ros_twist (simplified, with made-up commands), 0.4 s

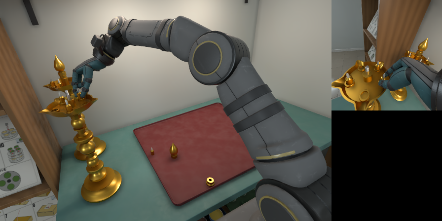R 535 276 1199, -38 42 -82, 74 67 0, 3, tips 13 28 105, 13 51 105, 6 37 56. Base. Camera -21 240 1378, 82 -33 -47, -42 -90 -10

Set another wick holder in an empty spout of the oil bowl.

twist: {linear: {x: 0.000, y: 0.000, z: 0.000}, angular: {x: 0.00, y: 0.00, z: 0.00}}
gripper: {position: 0.004}
thumb: {thumb_x: 0.000, thumb_y: -0.019, thumb_z: 0.003}
index: {index_x: -0.001, index_y: 0.015, index_z: 0.004}
middle: {middle_x: 0.000, middle_y: 0.000, middle_z: -0.001}
cmd_vel: {linear: {x: 0.000, y: 0.000}, angular: {z: 0.000}}
